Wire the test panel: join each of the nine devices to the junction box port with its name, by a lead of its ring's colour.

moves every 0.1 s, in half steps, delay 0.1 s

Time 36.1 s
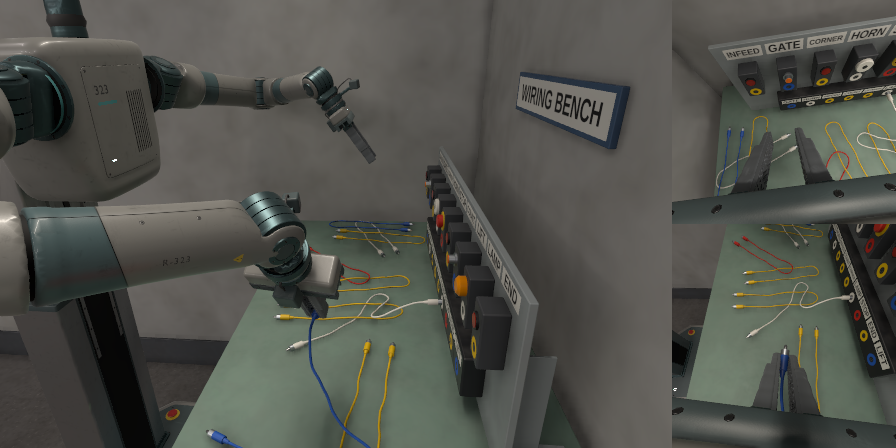C522 R490598398520581555594500466012e412524310 L524571550557582493489500401035e431526619

R564520515500550500500e539508521
R561528513500548500500e541518524
R560532510498550499500e540526526
R557538508498550499500
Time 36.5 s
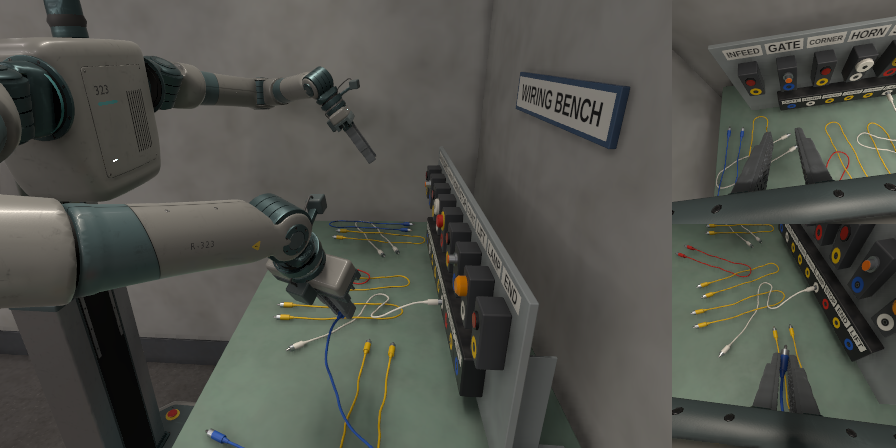C522 R502602401535581547580501440012e419525313 L524571550557582493489500401035e431526619

R555540507500550500500
R554540504501550498500
R554542502501550498500
R553542499499550497500
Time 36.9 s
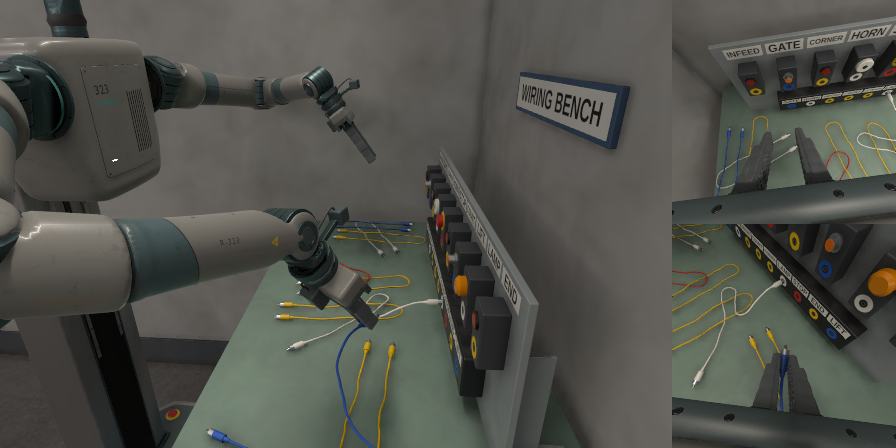C522 R512609402547581535560501420012e425533319 L524571550557582493489500401035e431526619

R553544496498550499500
R552542498498550499500
R551544495500550500500
R551542495500550500500
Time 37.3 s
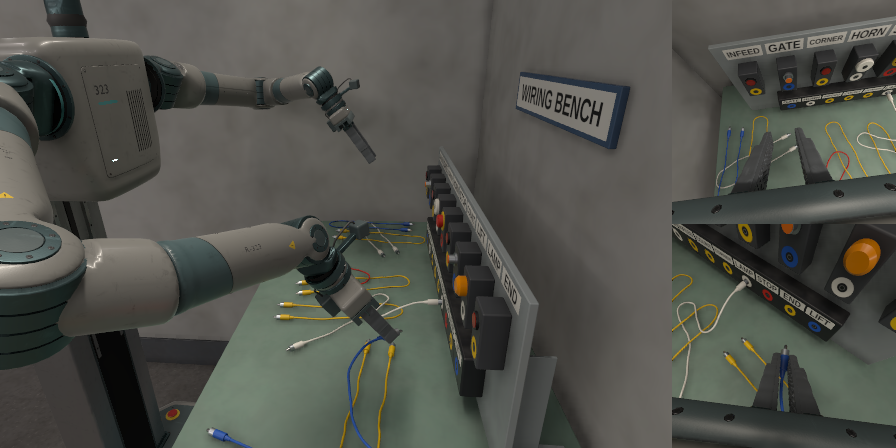C522 R521617402555581520534500406012e431543327 L524571550557582493489500401035e431526619

R550540492500550500500e543548559
R550540492498548499500e544546564
R550540489499546497500e543542566
R550538489499542497500
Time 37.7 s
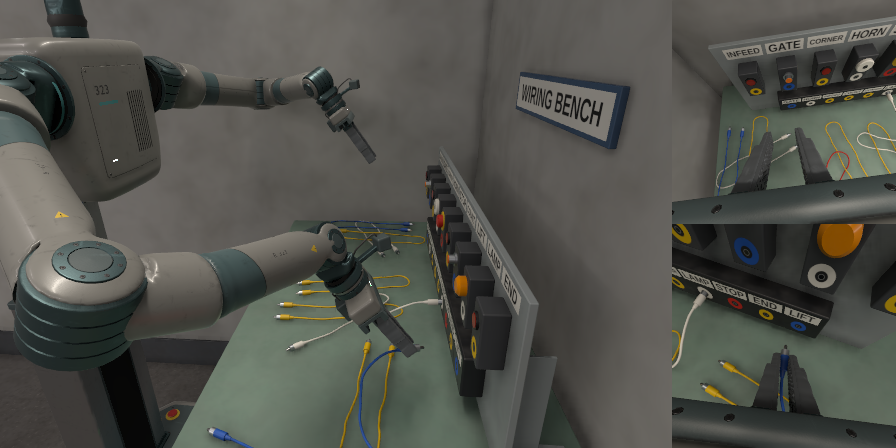C522 R531624401558581503505500400012e438552337 L524571550557582493489500401035e431526619

R545534489500528500500
R539528492500514500500
R525516495
hold
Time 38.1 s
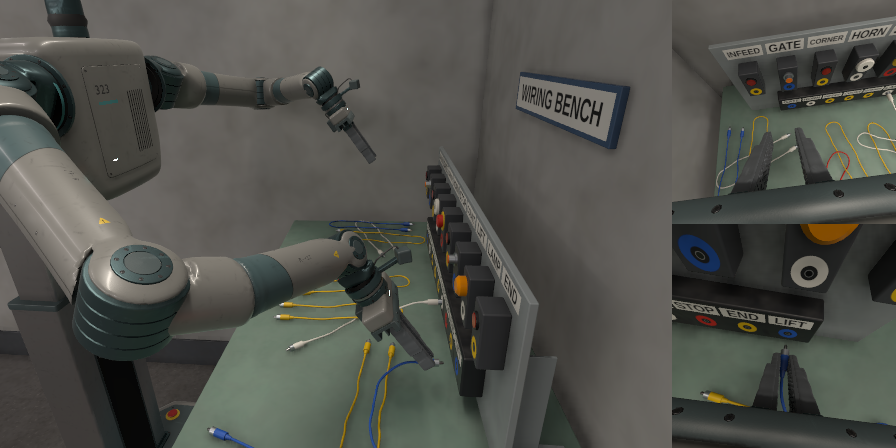C522 R539630399558581494489500401012e442555344 L524571550557582493489500401035e431526619

hold
hold
R509496497
R519496496
